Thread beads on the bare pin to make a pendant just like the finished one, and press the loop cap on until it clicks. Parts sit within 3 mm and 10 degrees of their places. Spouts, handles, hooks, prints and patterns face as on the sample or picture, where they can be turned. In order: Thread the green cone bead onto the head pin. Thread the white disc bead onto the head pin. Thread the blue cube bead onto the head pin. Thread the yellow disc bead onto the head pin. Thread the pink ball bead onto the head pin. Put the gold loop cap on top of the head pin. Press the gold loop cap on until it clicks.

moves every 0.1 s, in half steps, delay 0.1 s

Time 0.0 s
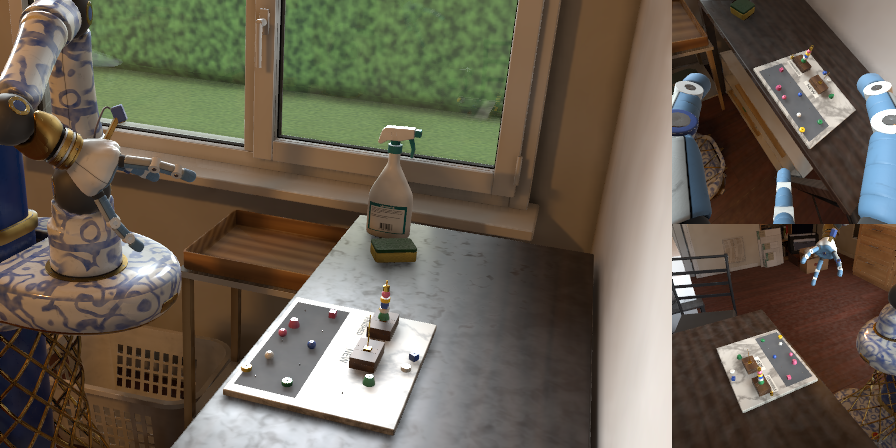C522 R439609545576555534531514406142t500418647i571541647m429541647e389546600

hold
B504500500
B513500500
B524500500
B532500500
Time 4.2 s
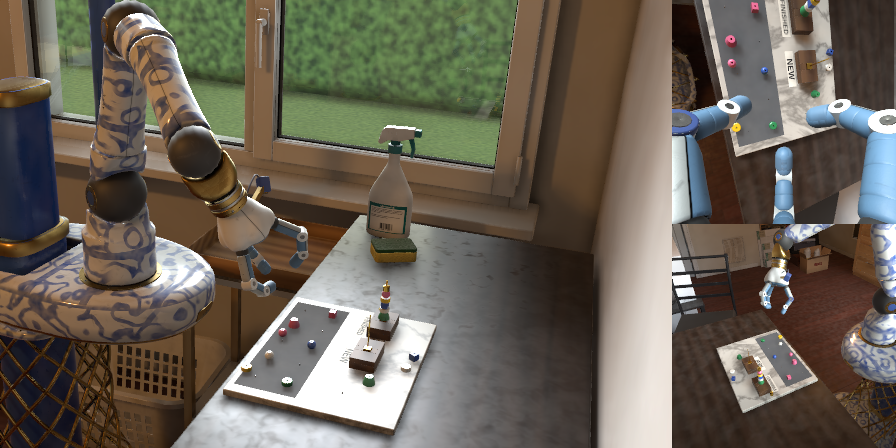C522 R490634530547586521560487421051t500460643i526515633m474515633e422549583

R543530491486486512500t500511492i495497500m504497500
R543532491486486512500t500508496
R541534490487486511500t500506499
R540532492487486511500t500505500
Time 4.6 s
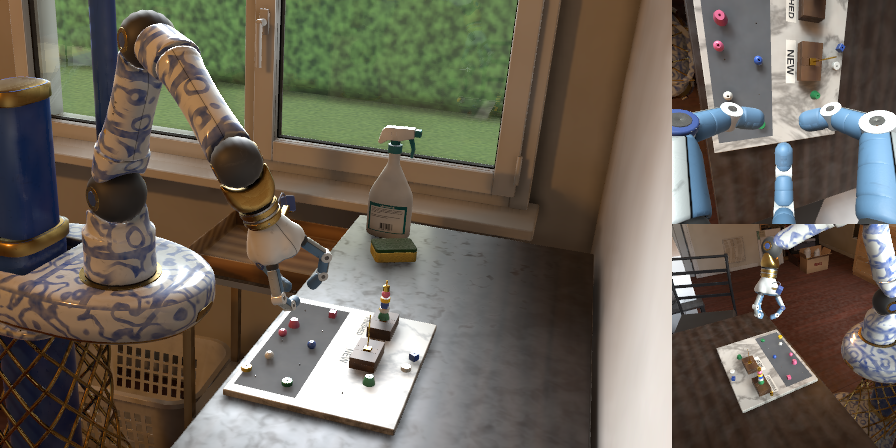C522 R499642528536592517570486430033t500473633i520512633m479512633e432553578

R542532493487486511500t500496501i496498498m504498498
R543532491486486512500t500503500i500500499m500500499
R541532490488486514500i501500500
R542532493489486512500m499501501
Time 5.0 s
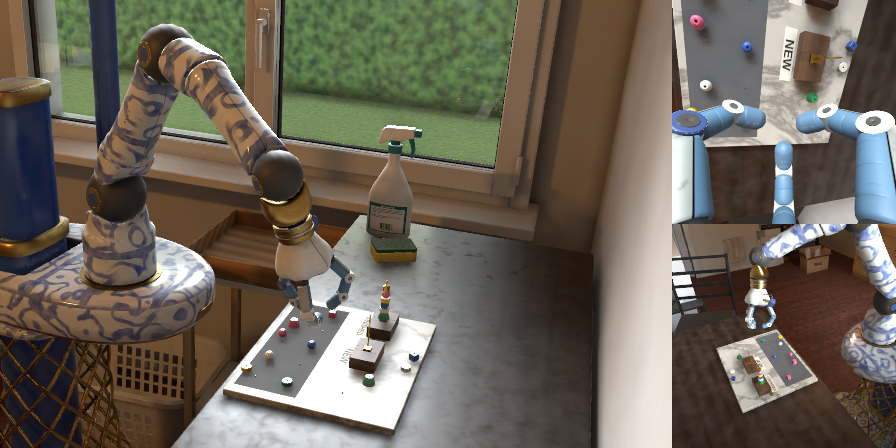C522 R507649526527596512578486438030t500474633i518511632m481511632e439556575

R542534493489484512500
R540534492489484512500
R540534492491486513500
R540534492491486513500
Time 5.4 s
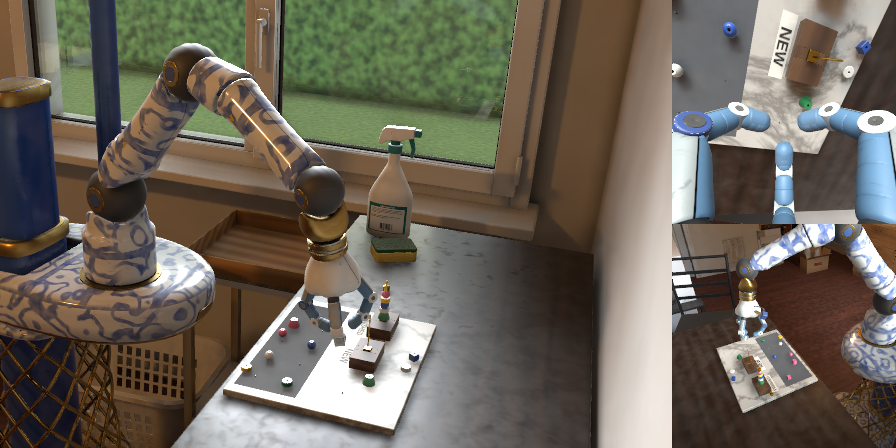C522 R515656524516598508585490449030t500477633i520511633m480512633e449563572

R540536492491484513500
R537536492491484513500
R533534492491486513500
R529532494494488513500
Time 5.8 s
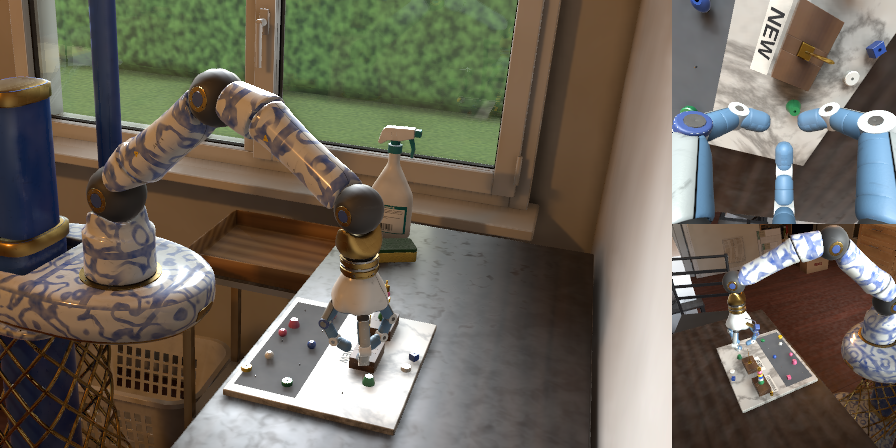C522 R523664522505600503591497459030t500477633i520511633m480512633e459573570

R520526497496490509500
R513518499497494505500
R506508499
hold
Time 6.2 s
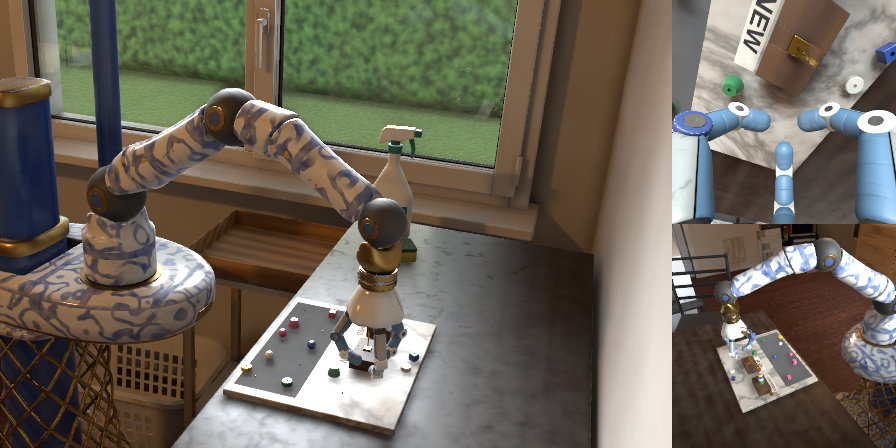C522 R527669522499600500594501465030t500477633i520511633m480512633e466580569

hold
hold
R493482503500490500500
R487466505500480500500
R470456511500472500500
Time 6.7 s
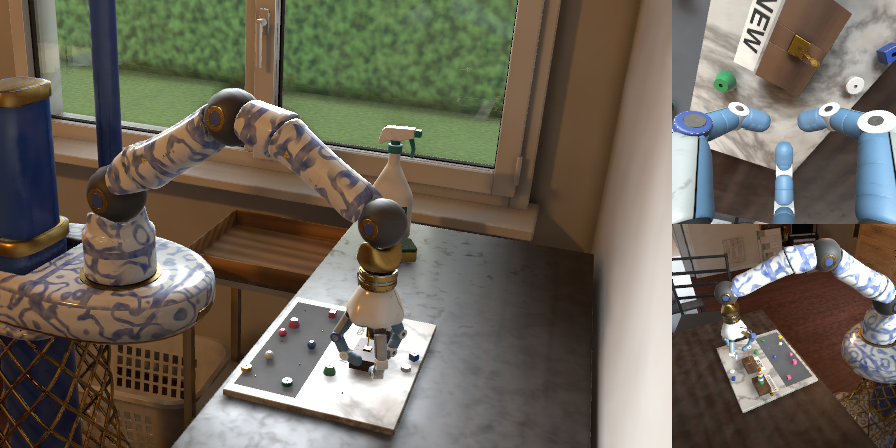C522 R526668522499600500595501467030t500477633i520511633m480512633e466579569

R457456516500466500500
R446470521500464500500
R444492524502464501500
R453524518500464503500
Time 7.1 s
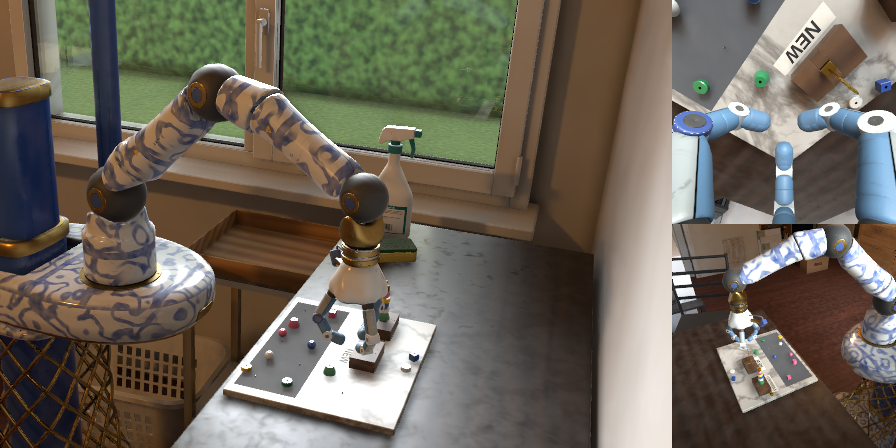C522 R518660525500600500600500490030t500477633i520511633m480512633e458570572

R469548512500464503500
R484552506502470501500
R493542503500478500500
R497522500500488500500
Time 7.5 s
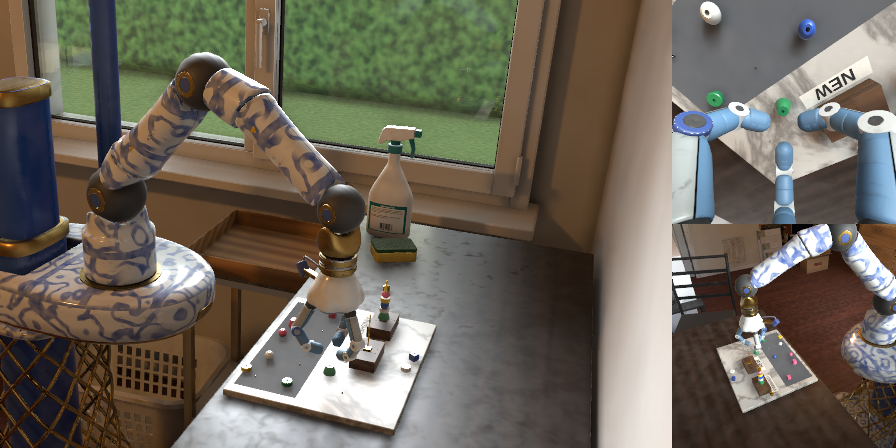C522 R511667528499600500599501516030t500477633i520511633m480512633e454567572

R499508502
hold
hold
R502506501
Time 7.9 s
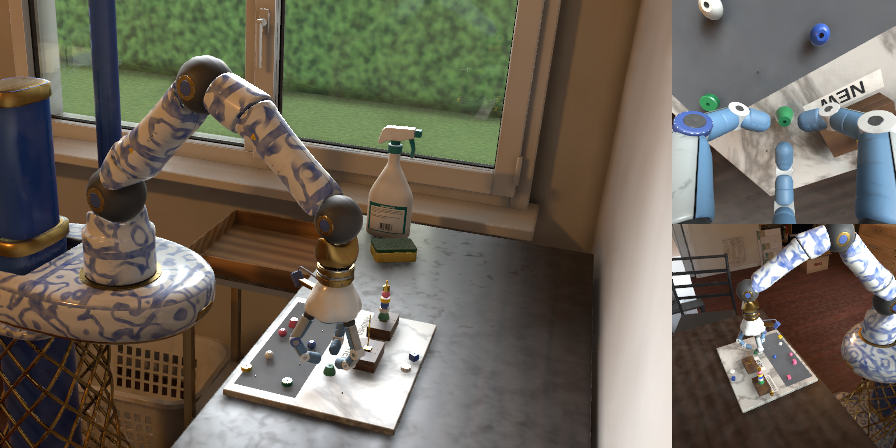C522 R510670528499600500598501521030t500477633i520511633m480512633e454568571

R502514501
R500516500
R500514500
R500512500
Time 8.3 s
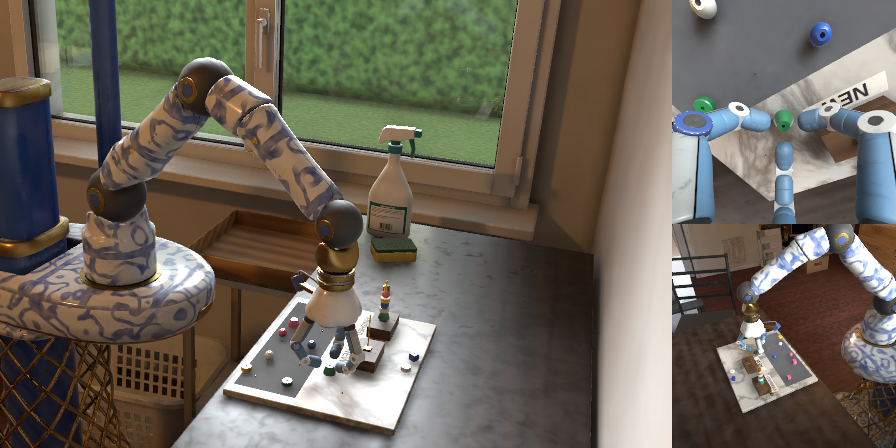C522 R510673528499600500598501521030t500477633i520511633m480512633e455569571

R500512500
R500510500
R500510500
R500508500
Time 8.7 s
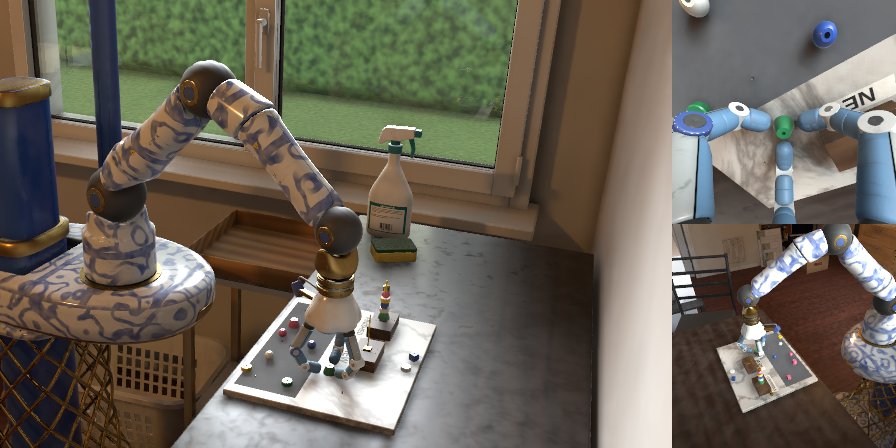C522 R510675528499600500598501521030t500477633i520511633m480512633e456570570

R500506500
hold
hold
R500502500t500505500i495498500m504497500
hold
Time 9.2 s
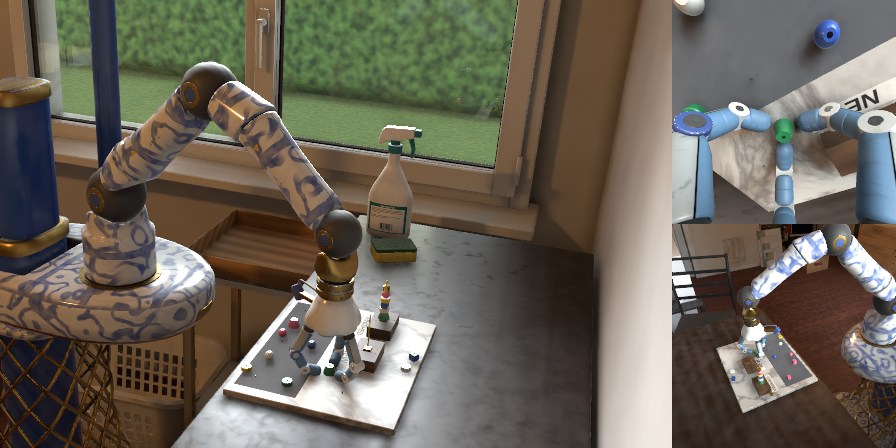C522 R511676528499600500598501521029t500477633i520511633m480512633e456570570

Rm504497500
Rt500503500i496498500m504498500
Rt500503500i496497500m504498500
Rt500503500m504498500
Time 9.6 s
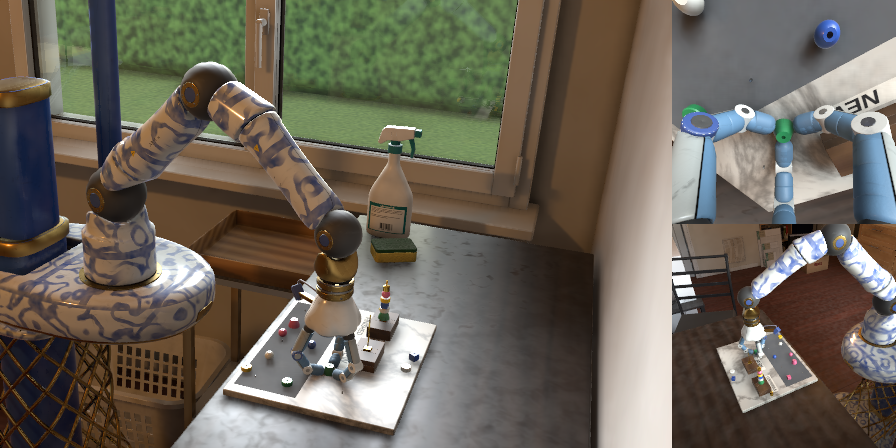C522 R511676528499600500598501521019t500482633i515509632m485509633e456570570

Rt500499500i499500500m501500500
Rt500501499i497499498m503498498
Rt500502498i496498497m504498497
Rt500504498i495497497m505497497
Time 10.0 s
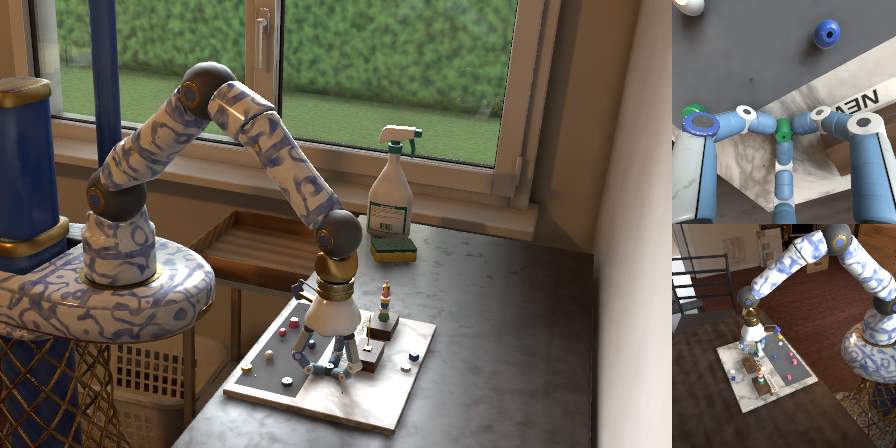C522 R511676528499600500598501521016t500483632i513508633m487508633e456570570

hold
hold
R502478501
R505454503
R520428514
